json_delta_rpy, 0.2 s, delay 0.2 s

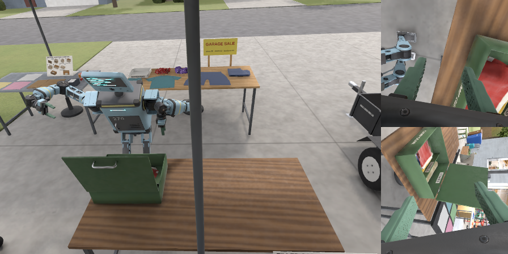R 294 -453 433, 32 89 -33, 3 34 94, 80. L 331 364 260, 0 0 -100, 100 -1 0, 51. Base. Camera 1768 649 1265, -83 -4 -56, -2 100 -5

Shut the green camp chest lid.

{"base": {"forward": 3.7, "left": -17.4, "turn_left": 2.4}}
